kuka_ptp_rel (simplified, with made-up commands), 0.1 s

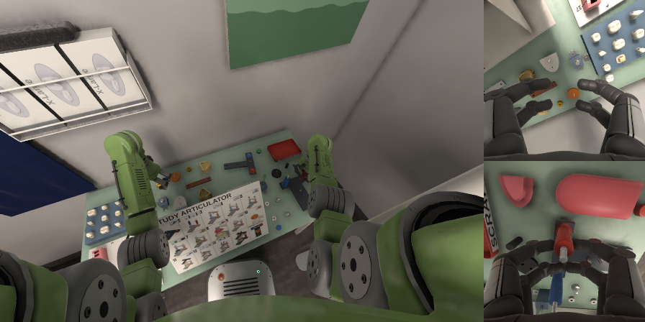R joints 22 5 57 17 28 -95 163, 522 -378 867, 0 0 -100, -92 -40 0, 20, tips 18 -19 131, 18 18 131, -18 8 127, -18 -8 127. L joints 14 -12 60 66 117 152 -3, 477 297 1017, 0 0 -100, 26 97 0, 35, tips 18 25 131, 18 -26 130, -18 -26 130, -18 26 131. Torso joints 840. Base. Head -7 56. Camera 105 -10 1675, 56 -7 -83, -12 -99 0

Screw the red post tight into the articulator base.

R: PTP_REL {A1 0.36, A2 -0.38, A3 -0.43, A4 1.22, A5 0.29, A6 -0.55, A7 -10.45}
R: GRIP(23.9)
R: SET_thumb({thumb_x 0.0, thumb_y -1.0, thumb_z 0.2})
R: SET_middle({middle_x 0.0, middle_y 1.0, middle_z 0.4})
R: SET_ring({ring_x 0.0, ring_y -1.0, ring_z 0.4})
